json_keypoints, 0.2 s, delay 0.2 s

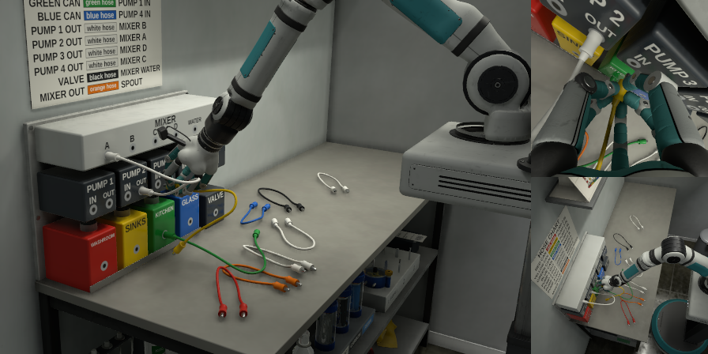R 729 95 194, 62 -3 -78, -25 -96 -16, 12, tips 0 -13 143, 19 -6 146, 8 10 143, -8 14 143, -15 -7 144. Base. Camera -116 1213 641, 46 -84 -29, -87 -49 3
{"arm": {"points": [654.3, 98.5, 287.7, 733.2, 110.7, 196.6, 725.3, 80.0, 191.4], "thumb": [0.0, -13.3, 143.4], "index": [19.1, -6.1, 145.9], "middle": [7.7, 10.2, 143.1], "ring": [-7.9, 14.1, 143.4], "little": [-14.7, -7.1, 143.8]}, "base": [0.0, 0.0, 0.000]}

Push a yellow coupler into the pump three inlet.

{"arm": {"points": [655.4, 102.5, 285.3, 733.6, 109.9, 194.0, 728.4, 90.6, 190.2], "thumb": [0.0, -5.3, 138.4], "index": [0.1, -1.0, 133.9], "middle": [-0.3, 0.2, 135.1], "ring": [-0.9, 2.1, 135.4], "little": [0.3, -0.1, 133.8]}, "base": [0.1, 0.0, 0.000]}
